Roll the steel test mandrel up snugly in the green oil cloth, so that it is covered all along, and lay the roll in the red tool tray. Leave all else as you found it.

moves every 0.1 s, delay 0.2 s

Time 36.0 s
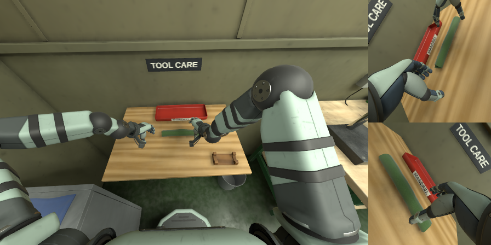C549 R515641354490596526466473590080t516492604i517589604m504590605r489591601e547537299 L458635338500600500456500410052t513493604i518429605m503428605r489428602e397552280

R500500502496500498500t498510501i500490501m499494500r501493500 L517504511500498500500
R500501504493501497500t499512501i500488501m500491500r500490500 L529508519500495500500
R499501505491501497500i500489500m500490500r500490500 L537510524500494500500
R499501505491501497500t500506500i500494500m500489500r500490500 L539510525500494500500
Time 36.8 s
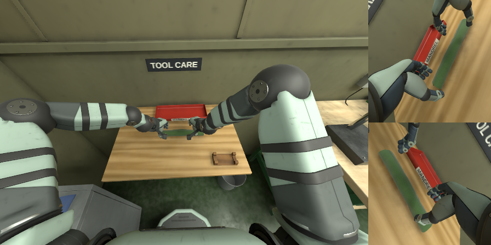C550 R514643356497600509466491594055t513505604i517572605m503575605r490575602e544536298 L478641352500600500468500405052t513493604i518429605m503428605r489428602e422554299

R499500502497500499500i500501500m500499500r500499500 L509502505500498500500
hold
R500499498500500500500 L500499498
Rm500499500
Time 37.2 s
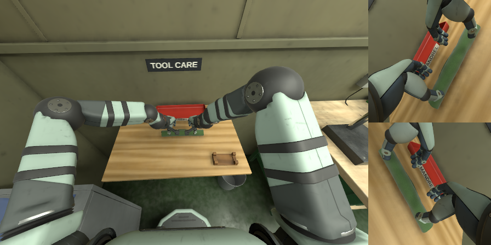C550 R513643358500600500467500594051t512508604i517571605m503573605r490573602e544537299 L485644357500600500472500404052t513493604i518429605m503428605r489428602e428557302

R501503499t500503500i500497500m500497500r500497500 L500503499t500497500i500503500m500503500r500503500
R502513500t500505500i500495500m500495500r500495500 L500513500t500494500i500505500m500505500r500505500
R501522500t500505500m500495500r500495500 L501521500i500505500
R501524500t500505500i500495500m500495500r500495500 L501523500t500495500i500505500m500505500r500505500
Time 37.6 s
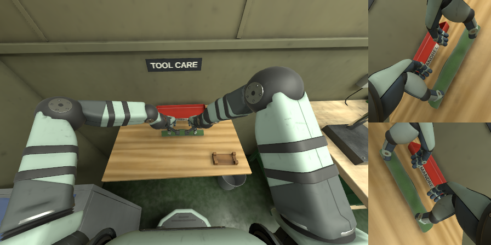C549 R513644358500600500467500594049t512508604i517570605m503571605r490571602e544539300 L485645357500600500472500404049t513492604i518430605m503429605r489429602e429558303

R500519500t500504500i500495500m500495500r500495500 L500520499t500496500i500505500m500505500r500505500
R500510499t500504500i500495500m500495500r500495500 L500511498t500496500i500505500m500505500r500505500
R500503498t500504500i500495500m500495500r500495500 L500503498t500496500i500505500m500505500r500505500
Rt500504500i500495500m500495500r500495500 Lt500496500i500505500m500505500r500505500
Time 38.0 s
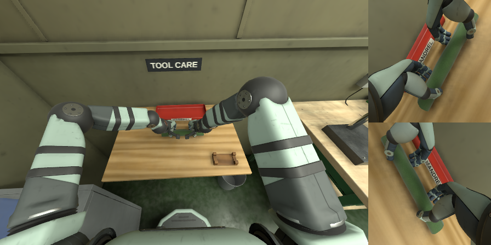C550 R513654358500600500467500594037t513514604i517564605m503564605r490564602e543546303 L485654357500600500472500404037t513486604i518436605m503436605r489436602e430563304

Rt500504500i500495500m500495500r500495500 Lt500496500i500505500m500505500r500505500
Rt500504500i500494500m500495500r500495500 Lt500496500i500506500m500505500r500505500
Rt500505500i500494500m500495500r500495500 Lt500495500i500504500m500505500r500505500
Rt500506500i500498500m500495500r500495500 Lt500494500i500501500m500506500r500505500
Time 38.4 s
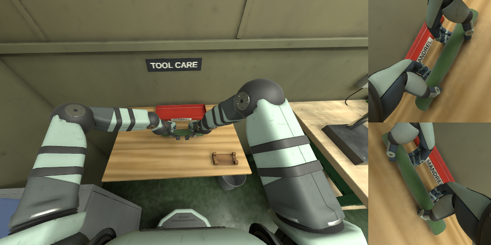C549 R513654358500600500467500594030t513517605i517561606m503558605r490558602e543546303 L485654357500600500472500404030t513483605i518438606m503441605r489442602e430563304

Rt500501500m500495500r500495500 Lt500498499m500506499r500505500
Rm500494499r500495500 Lm501507499r500506500
Rm500493499r500495500 Lt500490498i500507499m501504499r500502500
Rm500493499r500495500 Lt501480496i500511498m501505498
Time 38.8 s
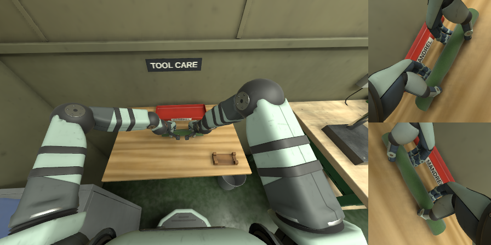C549 R513654358500600500467500594029t513516605i517561606m503556606r490553602e543546303 L485654357500600500472500404030t513484605i518438606m503444606r489447602e430563304

Rt500511498i500493498m500497498r500499500 Lt501472492i499515496m500507497
Rt501521495i500489497m500495497
R501494499t501529492i500485496m501493497 L501494499
R501484499i500485496m501492497 L501485499t501474492
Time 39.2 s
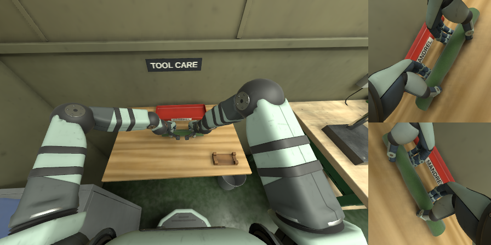C549 R513654358500600500467500594029t513514605i517559606m503553606r490549603e543546303 L485654357500600500472500404027t514483605i518440606m503444606r489448603e430563304

R501473500 L501474499t501478494i500513497m501507497
R500466498i500484495r500497499 L501466498t501475493i500514496m501508497
R499465500t500526492i500483495m500490496r500495498 L501463500501500500500t500474492i500515496m501509496r501502499e497484495
R499466505501499500500 L500464505501500500500i500516496
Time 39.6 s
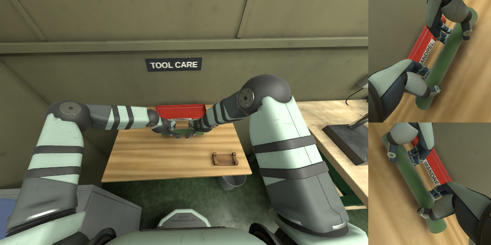C550 R514649357500600500467500594026t515518605i517559606m503555606r490551603e543541300 L485649356500600499472499404027t515481605i517440606m503444606r489447603e429560302

R499474515502499500500 L500473515502500500500
R499486525503500500500 L500485525504500500500
R500495531504500501500 L500494531505500500500
R499497532505499501500 L500497532505500500500
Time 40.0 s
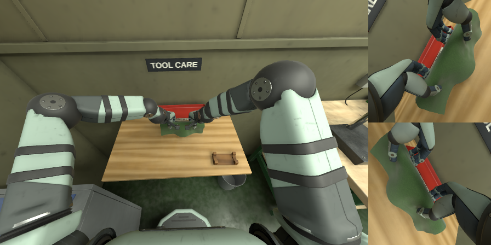C549 R514635363500600502466498594025t516518605i518558606m503554606r489550602e544535298 L485635362500600502472502404027t515481605i517440606m503444606r489447603e429553302

R499497530505499500500 L500498530505500501500r500503499
R499497529505500500500 L499497528506500501500
R500497529505500500500 L499497528506501500500
R499497530505500500500 L499498529505500500500
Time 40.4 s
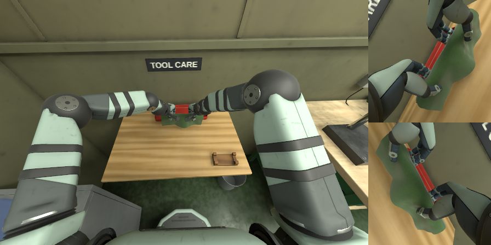C550 R513635377500600509466492594025t516518605i518558606m503553606r489549602e544542301 L484635376499600509473508404026t516481605i517440606m503444606r489447603e435556303

R499498530505500500500 L499498531505500500500
R500498530505500501500 L499498531505500500500t499474492
R500498530505499501500 L499498530505500500500
R500498530506499500500 L499497529505500500500
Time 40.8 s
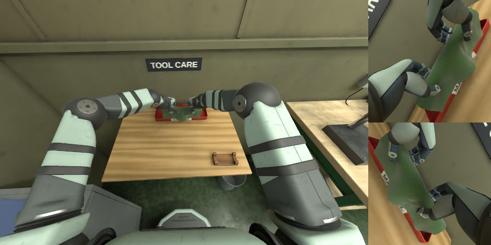C550 R512635389500599515466486593025t516518605i518558606m503553606r489550602e543550304 L484635388499599515473514405026t516481605i517440606m503444606r489447603e440561305

R500502526505500500500 L498502526505500500500
R500510521504500500500 L498511520505500501500
R500516510 L499516509r501504499
R501518497500500500500 L500517497500500500500
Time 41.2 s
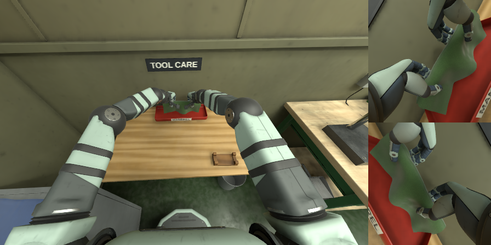C550 R512636403499598521466480592025t517518605i518558606m503553606r489549602e542564307 L484636402499598521473520406026t517481605i517440606m503444606r489447603e450570307

R501514488497500500500 L500515488496500499500m500509497
R500512485494500500500 L499513485494500500500r500504498
R500511485492500500500m501491497 L499511485493500500500
R501512485492500500500 L499512485493500500500m501509497
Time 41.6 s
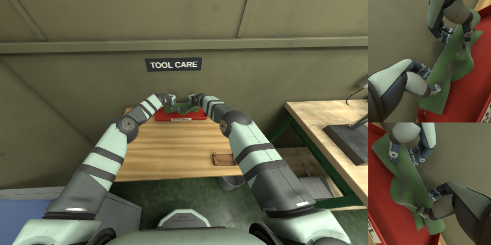C550 R512645404499598519466482592025t517518605i518558606m503553606r489549602e541576308 L484645403499598519473518406026t517481605i517440606m503444606r490447603e456580306

R501511486493500500500 L500511486493500500500
R501510487493500500500t499527491i499484495 L500510486494500500500
R501506489495500500500 L500506488496500500500r501503499e512514497
L499501491498500500500e510512497
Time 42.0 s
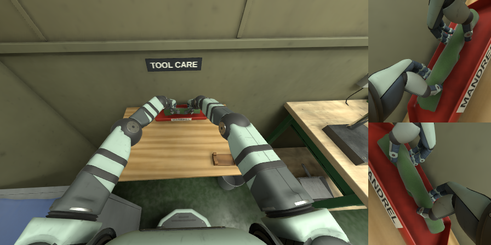C550 R512651400500600509466491594025t517518605i518558606m503553606r489549602e541578308 L484651399499600509473509404026t517481605i517440606m503444606r489447602e458582306

Le506507498
Le502503499
Le501502499
Le501502499
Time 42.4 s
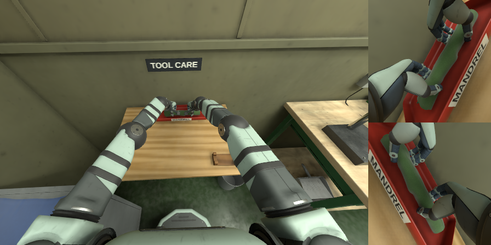C550 R512653399500600505466495594024t517519605i517558606m503553606r489550602e541580308 L484653398500600506473505404026t517481605i517440606m503444606r490447602e460585305

Le502503499
Le502503499
R501498496 Le502503499
Rt498524493i500486496m500493497r501498499 L499499495t498476493i500514496m500508497r500502499e501502499
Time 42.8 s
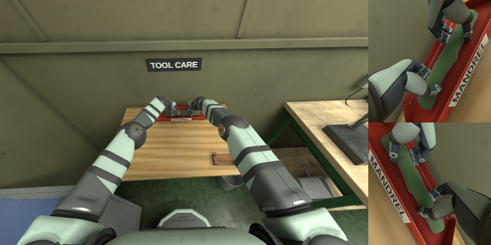C550 R512653399500600505466495594024t517519605i517558606m503553606r489550602e541579308 L484653398499600506473505404026t517481605i517440606m503444606r490447602e460585306

Rt497513497i500494499m500501499r500506500 Lt497487497i500506498m500501498r500495500e501502499
R501497497t496498500i500505500m500511500r500515500 L499498495t496502499i501496499m500492499r500490500e501502499
Rt496492500i500509500m500514500 L499498496t495509500i501492500m501488500r500489500e502502499
R500496497t496490500i501509499m500513499r500511500 L499496496t495510500i501493500m501489500r500489500
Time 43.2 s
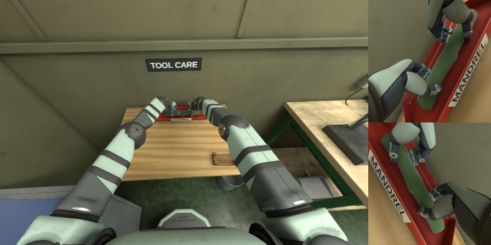C550 R512653399500600505466495594025t517519605i517559606m503554606r490551602e541579308 L484653398499600505473505404026t517481605i517440606m503444606r490446602e460585306

R500496496t497491499m500506499r500507500 L500496495t497508500i500495500m500494500
R500491496t499497500i500502500 L499492496t499503500i500499500
R500483497 L499483496
R501476497t501502500 L498475495t501499500
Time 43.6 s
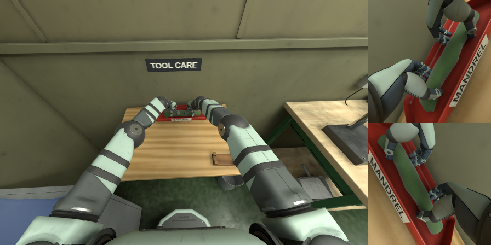C550 R512653399500600505466495594045t512510605i518568605m503568605r489566602e541579308 L484653398499600505473505404045t512490605i518432605m504432605r490433602e459584306

R502473495 L497471493
R506473492500499500500 L493473490
R511476488501498501500 L487476487501502499500
R515480485502497501500 L483481483502503499500
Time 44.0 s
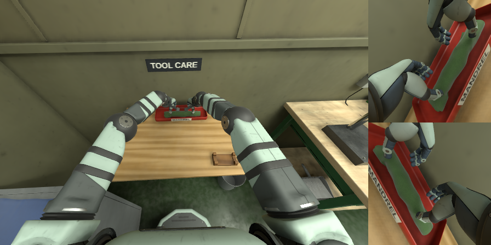C550 R512644398500600505466495594045t513510604i517568606m503568605r489568602e542569308 L483644397499600506473505404045t512490605i518432605m503431605r490432602e454575307

R517484483502497501500 L481485481502504499500
R518486482502497501500 L480486480502504498500
R519487481502497501500 L480487480502503498500
R520487481502497501500 L480487480502503499500e468491489
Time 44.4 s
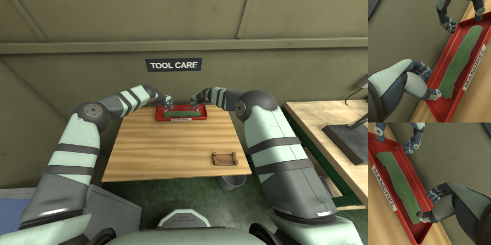C550 R518635393498600508462492592045t513511604i517568606m503568605r489568602e548554306 L477635391501600508469508405045t513490605i518432605m503431605r490432602e437563305

R519487482502496502500 L480487481502504499500e470495489
R519487482501496502500 L480487481501504499500
R519487482501497501500 L480487481502503499500
R516489485501498501500 L484490484501503499500
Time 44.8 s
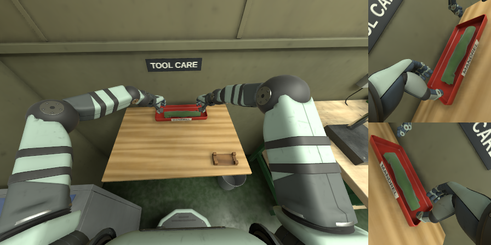C550 R527629385495599511457488590045t513511604i517568606m503568605r489568602e557541302 L467629383504599512464512408045t513490605i518432605m503431605r490432602e418556298

R508494491501499501500 L492495491
hold
L501500500500500500500
L501500500
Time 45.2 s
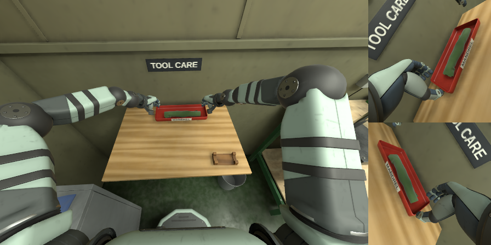C549 R533625380494599513455486588045t513511604i517568606m503568605r489568602e561537300 L462625378505599513461514409045t513490605i518432605m503431605r490432602e412555295

hold
hold
hold
R500498498 L500498498
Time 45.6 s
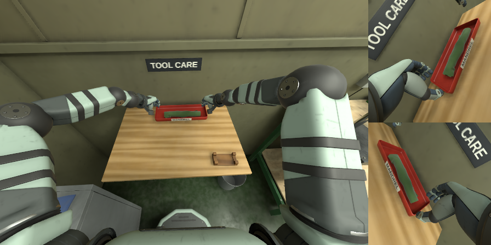C550 R532626380493599512455486588045t513511604i517568606m503568605r489568602e561537299 L462626378505599513461514409045t513490605i518432605m503431605r490432602e412555294

R500499498
R500499498
hold
L501499498
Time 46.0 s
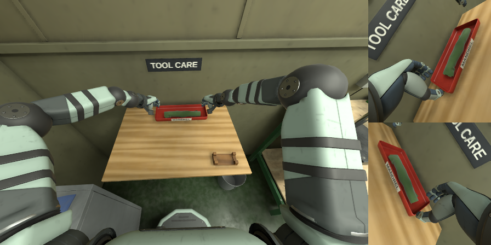C549 R532625380493599513455486588045t513511604i517568606m503568605r489568602e561536299 L461625378505599513461514409045t513490605i518432605m503431605r490432602e412555294

hold
hold
hold
hold
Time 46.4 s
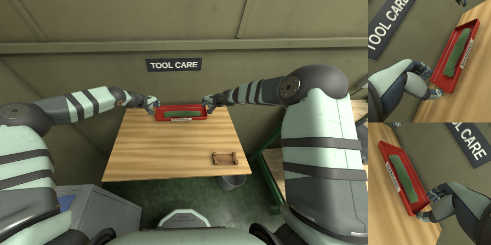C549 R532625380494599513455486588045t513511604i517568606m503568605r489568602e561536299 L462625378505599513461514409045t513490605i518432605m503431605r490432602e412555294

hold
hold
hold
hold
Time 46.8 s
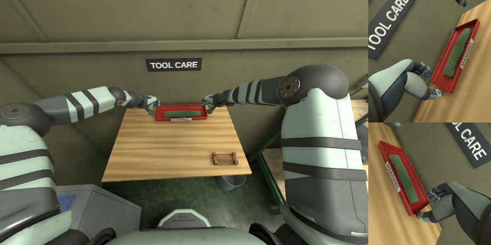C549 R532625380494599513455486588045t513511604i517568606m503568605r489568602e561536299 L462625378505599513461514409045t513490605i518432605m503431605r490432602e412555294

done
